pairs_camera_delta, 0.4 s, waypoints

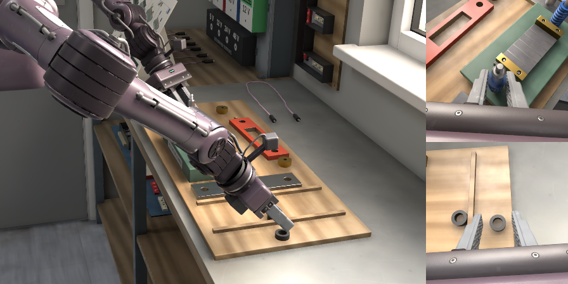R 125 140 1258, 62 59 52, 34 39 -85, 42. L -54 -72 1641, 57 82 -6, -55 33 -77, 24. Base. Camera 698, 3 -91 -41

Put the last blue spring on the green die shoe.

R: position x=+0 y=+0 z=+0 rotation rx=+0.1 ry=+0.0 rz=+0.0 | L: position x=+0 y=+0 z=+0 rotation rx=+0.0 ry=+0.0 rz=+0.1 grip=+12 | base forward=+0 left=+0 turn_left=+0.0
